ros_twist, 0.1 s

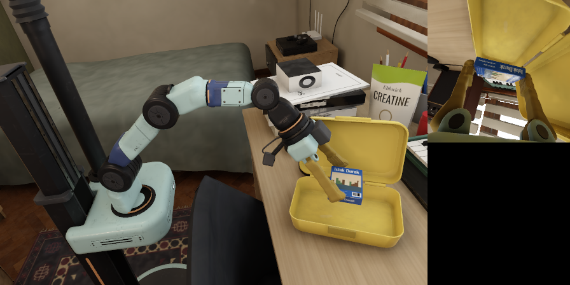R 533 -126 340, 55 -27 -79, 41 91 -3, 88. Camera 337 -587 774, -6 83 -55, 99 -3 -15

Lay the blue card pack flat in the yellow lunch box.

twist: {linear: {x: 0.044, y: -0.012, z: -0.005}, angular: {x: 0.01, y: -0.12, z: -0.05}}
gripper: {position: 0.078}
